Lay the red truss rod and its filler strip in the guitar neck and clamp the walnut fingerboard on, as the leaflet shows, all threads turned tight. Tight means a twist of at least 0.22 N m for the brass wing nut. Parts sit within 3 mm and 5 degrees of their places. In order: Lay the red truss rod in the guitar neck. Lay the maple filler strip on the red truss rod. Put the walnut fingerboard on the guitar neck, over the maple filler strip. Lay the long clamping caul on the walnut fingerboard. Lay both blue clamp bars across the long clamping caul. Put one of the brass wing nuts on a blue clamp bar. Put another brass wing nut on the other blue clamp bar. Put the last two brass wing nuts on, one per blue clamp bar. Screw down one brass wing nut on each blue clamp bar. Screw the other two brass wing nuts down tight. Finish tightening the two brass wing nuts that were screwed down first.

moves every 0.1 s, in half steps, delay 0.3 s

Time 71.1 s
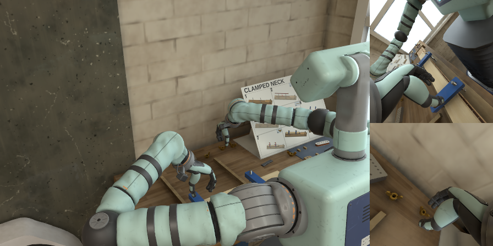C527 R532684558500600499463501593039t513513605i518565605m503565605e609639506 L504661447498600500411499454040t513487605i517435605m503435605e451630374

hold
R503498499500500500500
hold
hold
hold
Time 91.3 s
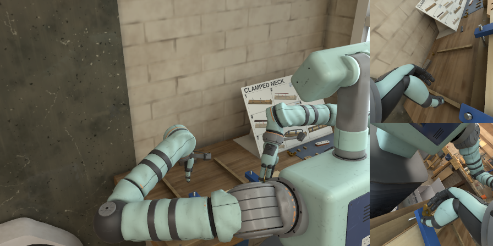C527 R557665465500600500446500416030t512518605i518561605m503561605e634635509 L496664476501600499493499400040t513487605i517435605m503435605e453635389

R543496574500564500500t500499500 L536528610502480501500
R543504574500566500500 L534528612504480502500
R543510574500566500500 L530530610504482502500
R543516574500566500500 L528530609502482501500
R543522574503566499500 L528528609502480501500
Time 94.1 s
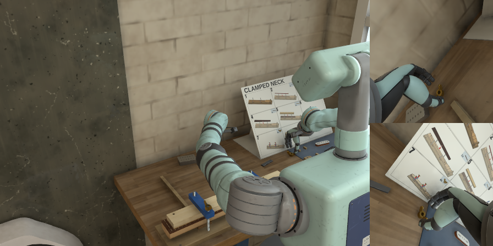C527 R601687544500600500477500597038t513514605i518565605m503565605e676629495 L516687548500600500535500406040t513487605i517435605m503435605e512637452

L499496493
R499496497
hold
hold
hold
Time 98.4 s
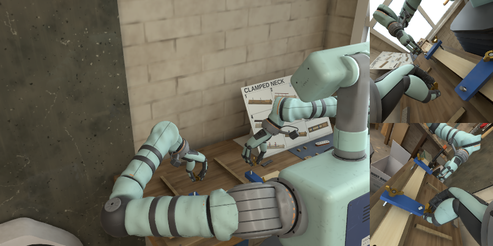C527 R548663483500600501403500478009t513529604i518551605m504551605e639630510 L500664464499600501405500470010t513472604i518451606m503448605e453635392

L499502491t500493499i500502500
R503496499500500500500 L502500496t500494498
Lt500496499i500501500m500503499
Lt500497499
hold
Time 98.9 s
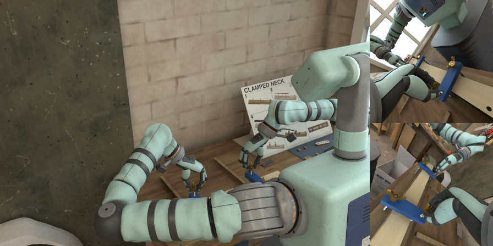C527 R547665482500600500404500474009t513529604i518551605m504551604e638631510 L498664455500600500401500489008t513471605i518452605m504448606e453635388

Lt500498499
Lt500499500i499500500
R503498499
R504500500 L504498502m500502499
Li500499500
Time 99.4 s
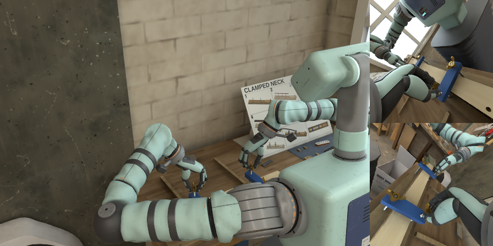C527 R547664482500600500404500474009t513529604i518551605m504551604e638631510 L498664455500600500401500489009t514472604i518452605m503449606e453635388

Lt499498499
hold
hold
Lt500499500
Lt500498500i500501500
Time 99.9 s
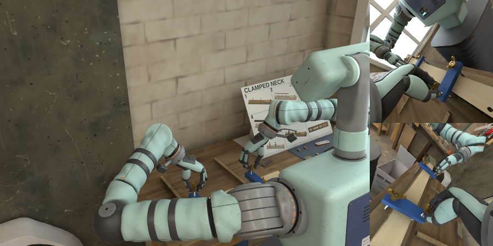C527 R547665482500600500404500474009t513529604i518551605m504551604e639631510 L499665456500600499401500489010t513473605i517451605m503449605e453635389

Lt500497499
hold
Lt500498499
hold
Lt500497499i500501499
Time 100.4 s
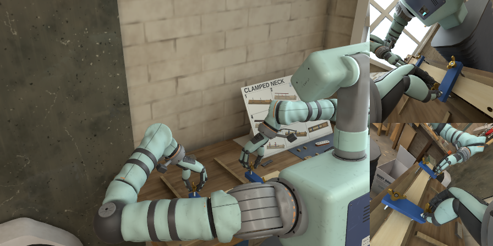C527 R547665482500600500404500474009t513529604i518551605m504551604e639631510 L499665456500600500401500489010t513473605i517451605m503449605e453635389

R502496501 L501498498t500496499i500502499
R501496503 L500498496t500495499m500503499
hold
Lt500495499
R501500498 L501498498i500502500
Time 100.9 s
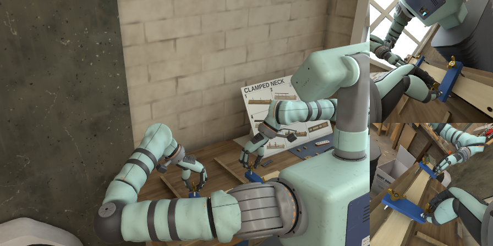C527 R547665482500600500404500474009t513529604i518551605m504551604e639631510 L499665456500600500401500489010t513472604i517451605m503449605e453635389

R503502499 L501500498
R503506499 L501502498t500497499
R503508499 L503506499i500501499
R501508498 L503508499
R501508498 L501508498t500498500i500499500
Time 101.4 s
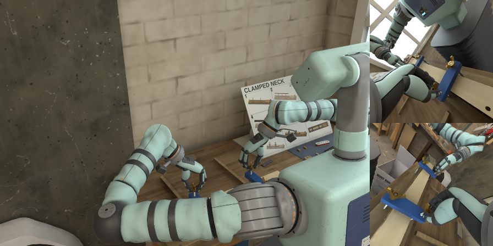C527 R547665482500600500404500474009t513529604i518551605m504551604e639632510 L498665455500600500401500489009t513472604i518452605m503449605e453635388

R503506499 L501506498
R503504499 L503504499t500496499i500501500e504516502
Le503512503
Lt499497499m500502499
Lt499498500
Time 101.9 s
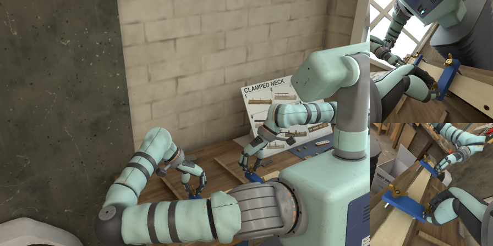C527 R547668482500600500404500474009t513529604i518551605m504551604e639633509 L498668455500600500401500489010t514472605i518451605m503449605e453637388

Lt499499500i499500500
Rt501507498i500494498m500497499 Li499500500m500501500
Rt500502499i500498499m500499499 Lt500499500i501500500
Rt500499500i500501500m500501500 L501496498t500500499i501500500m500499500
Rt500499500m500502500 Lt500501500i500499500m500499500
R503496499t500498500i500502500m500502500 L503496499t500502500i500498500m500498500
Rt500498500i500503500m500503500 L503494499t500503500i500497500m500498500
R501492498t500494500i500506500m500506500 L503492499t500506500i500493500m500495500
R503476499t500488501i500512501m500511501 L502476501t500511500i500488500m500490500
R503458503i500510501m500510501 L500458504502496501500t500511500i500488500m501490500
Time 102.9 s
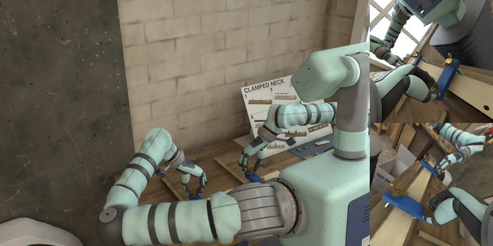C527 R547668482500600500404500474014t513527604i518553605m503553604e639633509 L498668455500600500401500489012t513473605i518450605m503447606e453638388

R501446518500498500500t500492500 L498446521502486501500t499508500i500491500
R501440533 L494442536500476500500
R502446536500498500500t500498500 L493448538500476500500
R504458528 L496460531500482500500
R503476514500498500500 L498478516500490500500
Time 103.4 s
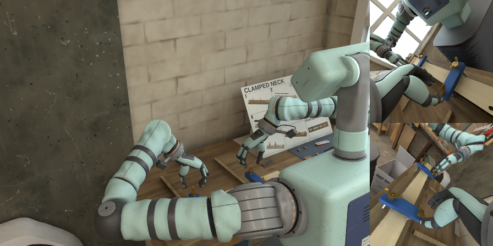C527 R547659485500600500404500473037t513515604i518565606m503564605e639626510 L497658459500600500402500481037t513485605i518436605m504436606e453632391

L501492503
hold
hold
B499500500
R503498499 B491504500
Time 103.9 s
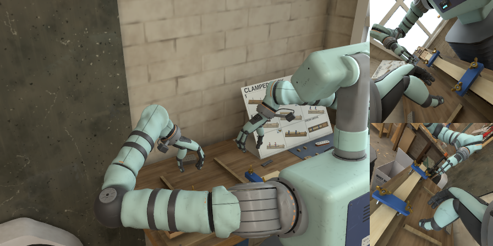C527 R547652491500600500404500472039t513514605i518565606m503565605e640622510 L496652465500600500405500470039t513486605i518435605m504435606e453629394

B478510500
B465515500
B458517500
B459517500
B468514500
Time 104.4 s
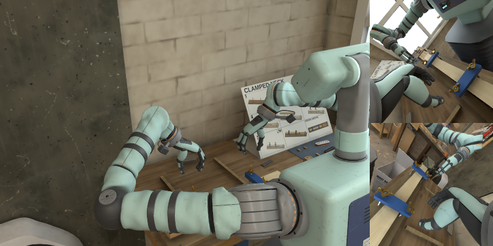C527 R548653486500600499404500472039t513514605i518565606m503565605e641622501 L497652459500600499405500470039t513486605i518435605m504435606e453629384

B483508500
hold
hold
hold
hold
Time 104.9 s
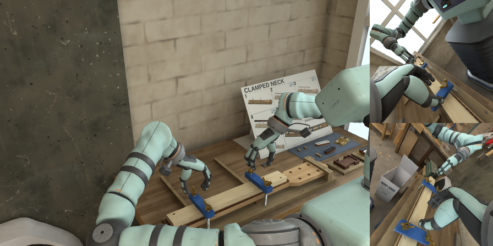C527 R550651464500600501404500472039t513514605i518565606m503565605e642623486 L499651437500600501405500470039t513486605i518435605m504435606e455629370

hold
hold
hold
hold
hold
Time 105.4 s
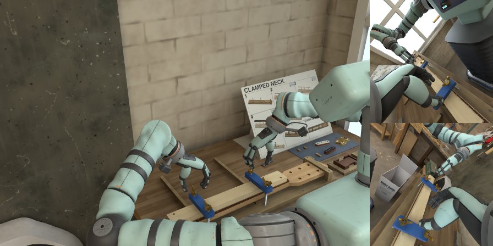C527 R550651466500600500404500472039t513514605i518565606m503565605e642622486 L499652440500600500405500470039t513486605i518435605m504435606e455629369

R503498503 L501498503500498500500
R505502515 L498502516500488500500
R503510534500498500500 L495510537500474500500
R503518555500496500500 L490516561502462501500
R503524566500496500500 L485522572501456503500
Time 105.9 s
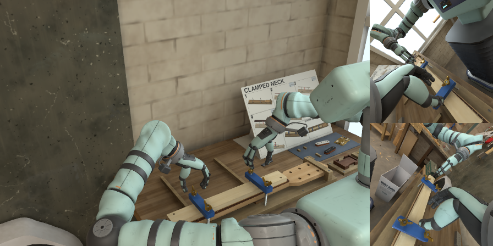C527 R550652467500600500404500472039t513514605i518565606m503565605e642623486 L498652441500600500405500468039t513486605i518435605m504435606e455629371

R503528549 L490528556501466503500
R503528525502498501500 L496526531502480501500
R501516507 L500516511502490501500
R503504499 L500506500502496501500
L501500498
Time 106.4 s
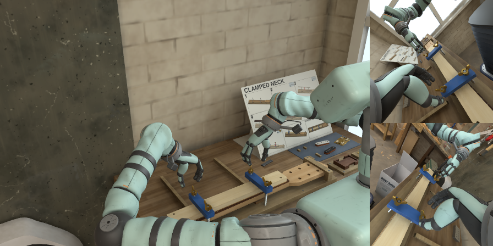C527 R550658480500600499405500469039t513514605i518565606m503565605e643628486 L495658456500600499419499442039t513486605i518435605m504435606e457632376

hold
R500498500
hold
hold
hold
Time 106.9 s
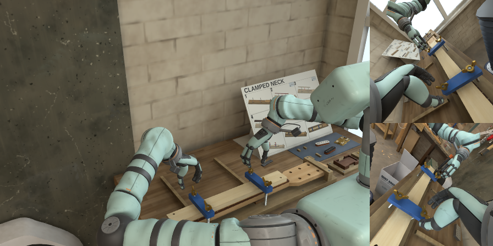C527 R550661482500600500405500469039t513514605i518565606m503565605e643629485 L495661457500600500421500438039t513486605i518435605m504435606e457634377

R502496496
R502496496 L502496496
hold
hold
hold
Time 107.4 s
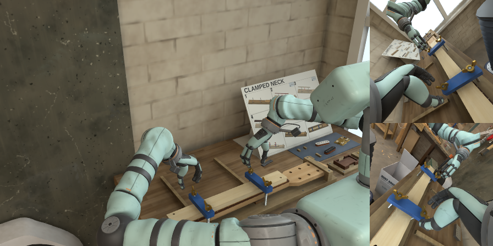C527 R550661482500600500405500469039t513514605i518565606m503565605e643629485 L495661457500600500421500438039t513486605i518435605m504435606e457634377

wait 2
Lt504499500i500497500m500499500
Lt525486498i501483499m500490501
Lt542467488i502465492m500472501
Lt541450473i504453479m500448489
Lt517443463i504462478m500449480
Lt492453466i502482487m500466480
Lt487474481i501492493
Lt493493496i499500501m500497497
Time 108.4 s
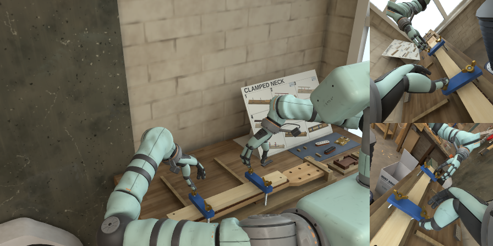C527 R550661482500600500405500469039t513514605i518565606m503565605e643629485 L495661457500600500421500438043t560450589i521394594m504395604e457634376

Lt498505505i495518514m500518513
Lt494518510i491546524m500558516
Lt484529509i494567519m501583489
Lt474537500i498560506m502569465
Lt477530496i500535499m502534463
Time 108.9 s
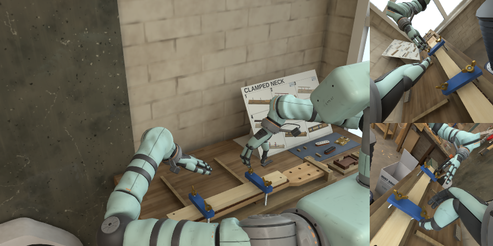C527 R550661482500600500405500469039t513514605i518565606m503565605e643629485 L495661457500600500421500438018t550418568i519391593m503383596e457634376

Lt484520495
Li500504499m500502493
Lt495503496m500500495
Rt504502500i500503500m500501500 Lt497502498
Rt525514498i501518498m500511502 Lt499502498
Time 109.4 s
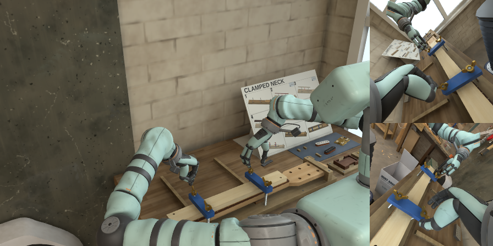C527 R550661482500600500405500469039t513514605i518565606m503565605e643629485 L495661457500600500421500438000t522460571i514456606m505463567e457634376

Rt541533488i502535491m500533500 Lt499501499
Rt540549473i504546480m500550490
Rt517556463i503537479m500549480
Rt491547467m500532481
Rt486529479i501508492
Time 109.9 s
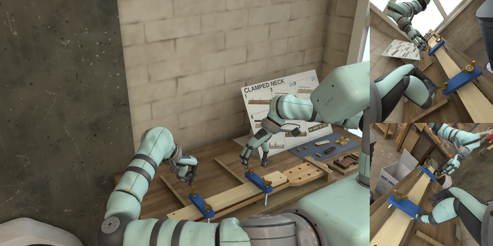C527 R550661482500600500405500469043t545532600i520590602m503586608e643629485 L495661457500600500421500438000t518463568i515459605m505463563e457634376

Rt495510491i499500501m501503497
Rt498496503i494481515m500481513
Rt495482510i491453525m500442516
Rt486470511i494433519m501417489
Rt476463503i498439506m502432465
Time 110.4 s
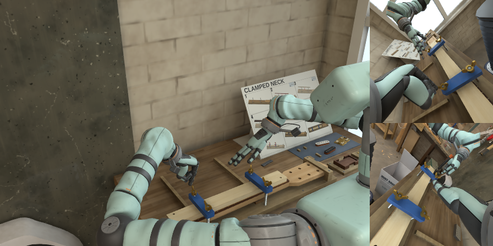C527 R550661482500600500405500469024t550586562i522618584m504626589e643629485 L495661457500600500421500438000t518463568i515459605m505463563e457634376

Rt476468496i501462498m503466463
hold
Rt491489496m500498494
Rt495497498m500499495
R503506497t498499499m500500496 L499508497
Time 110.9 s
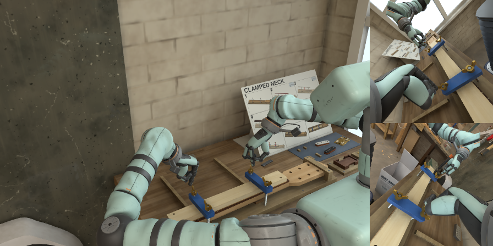C527 R550661482500600500405500469000t525545571i514543605m505537569e643629485 L495661457500600500421500438000t518463568i515459605m505463563e457634376

R503524497t499499499 L495526496
R502528494t499499499 L494528498
R498516490 L500516506
R488504486t499500499 L509504515
R479500483 L519498523
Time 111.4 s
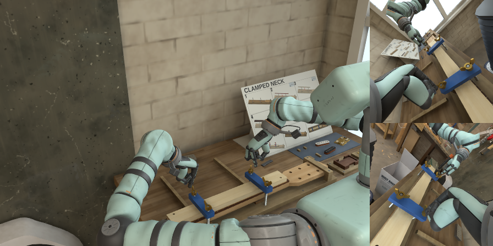C527 R550664481500600500405500469000t519537569i515540605m505537563e643632485 L494665457500600500421500438000t518463568i515459605m505463563e458637375

R472498488 L525498519
R471496503i499502501 L534498506
R475498518i499502501 L534498490
R486498529i499503501 L527498477i499496501
R500496532i499504501 L516496468
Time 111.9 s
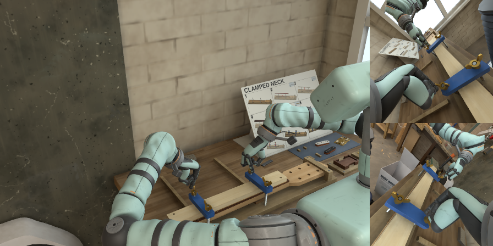C527 R545666479500600500405500469000t518537568i515537604m505537563e637633485 L498666461500600500421500438000t518463568i515462604m505463563e459638381

R513496531 L505496463
R525498523i499503501 L493498465i499497501
R533498514i499503501 L479496472
R534498501 L472496484i500499500
R533498488i500498500 L470498498
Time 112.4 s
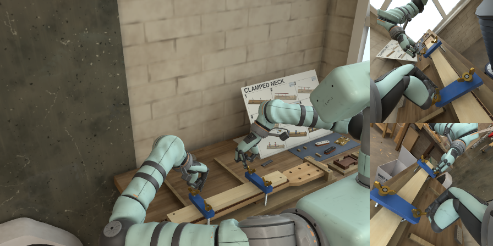C527 R544666487500600500405500469000t518537568i514540605m505537563e637633485 L502666454500600500421500438000t518463568i514459605m505463563e457637374

R523498475i500498499 L471498512i501505499
R512498466 L479498524i501507498
R500498463 L489498532i500505499
R487498464i500496499 L502496536
R475498472i500497499 L516498528i499499500
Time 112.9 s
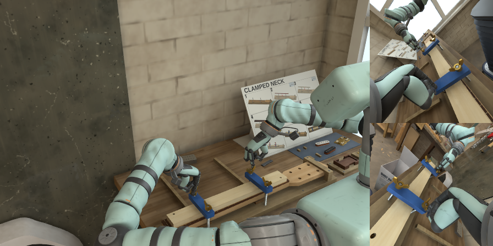C527 R551666485500600501405500469000t518537568i514544606m505537563e644632485 L495666454500600500421500438000t518463568i514456606m505463563e457637373

R468498484i500499500 L526498520
R468498500i500499500 L533498509i500499500
R472498514 L535498495i499498501
R483498525i499502501 L530498480i499497501
R496496531i499504501 L524496469i499497501
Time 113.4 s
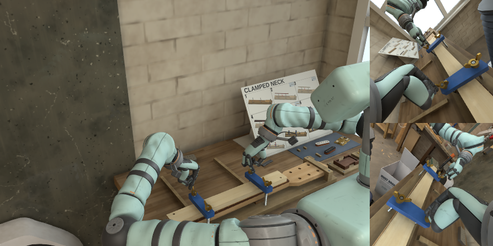C527 R545666479500600500405500469000t518537568i515536603m505537563e638633485 L497667461500600500421500438000t518464568i515464603m505463563e459637380

R508496532 L511496463i499497501
R521498528i499503501 L496498464i499496501
R531498519i499503501 L482498471i499497501
R534498506i499503501 L474498480
R532498490 L470498494
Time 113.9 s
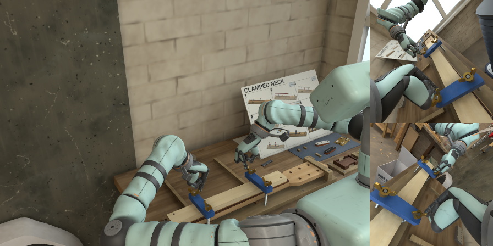C527 R543666486500600500405500469000t518537568i515539604m505537563e637633485 L502667455500600500421500438000t518463568i514459605m505463563e457637374

R528498479i500498499 L468498508
R517498470 L476498520i500502499
R503498462i500498499 L486498529i500503499
R489498463i500497499 L497496533
R477498471i500499500 L512498533i500501500
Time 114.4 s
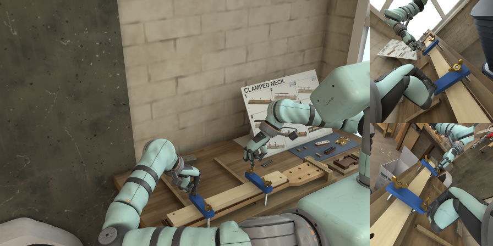C527 R551666485500600501405500469000t518537568i514544606m505537563e644633485 L495667453500600500421500438000t518463568i514456606m505463563e457637373

R470500483i499503501 L524498525i500501500
R467498495i500502501 L531498513i500499500
R472498510i499503501 L535498499i499496501
R480498522i499503501 L535498484i499495502
R490496528i499503501 L527496472i499494502
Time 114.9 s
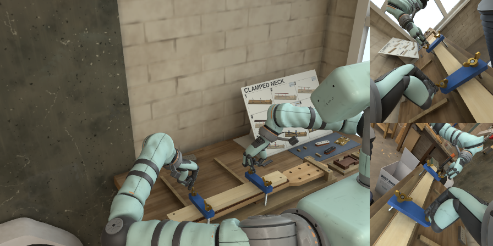C527 R546667479500600500405500469000t518537568i515537603m505537563e638633485 L496667461500600500421500438000t518463568i515464603m505463563e459637380

R504496532i499504501 L513496464i499496501
R518498529i499503501 L500496463i499498501
R528498522i499503501 L487498469i499498500
R533498509i500499500 L477498477i500499500e495506476
R535498495i500497499 L470498488i500503499
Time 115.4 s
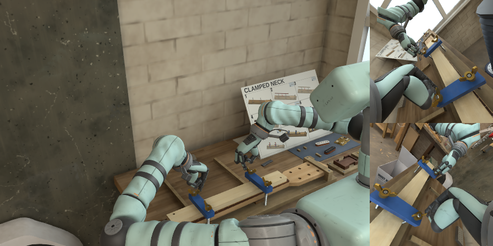C527 R543667486500600500405500468000t518537568i514541605m505537563e636633485 L502667455500600500421500438000t518463568i514458605m505463563e458637375

R531498483i501494498 L469498502
R520498472i501494498 L473498517i501506499
R506498464i501493497 L482498527
R494498463i501493497 L492498534i501505499
R481498468i500497499 L508498534i500501500
